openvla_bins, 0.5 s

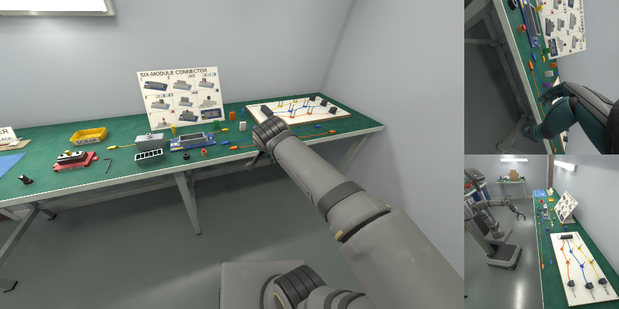R 119 1 536, 45 54 71, -35 -62 70, 54, tips 12 6 105, 18 72 106, 3 73 105. Base. Camera 475, 0 -75 -66

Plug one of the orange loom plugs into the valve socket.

128 128 128 128 128 128 172 128 128 128 128 128 128 128 128 128 197 27 146
